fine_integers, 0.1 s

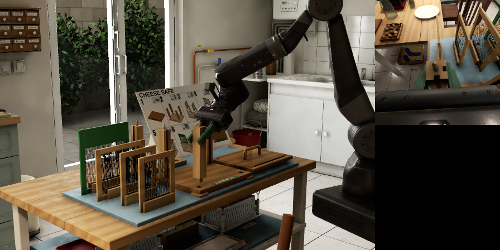R 286 494 185, -24 78 -57, 96 30 0, 30. Base. Camera -988 1237 535, 85 -48 -20, -49 -87 0
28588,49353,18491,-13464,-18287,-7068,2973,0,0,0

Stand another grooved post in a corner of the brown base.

28542,49293,18311,-13463,-18293,-7069,42,-7,-1,0
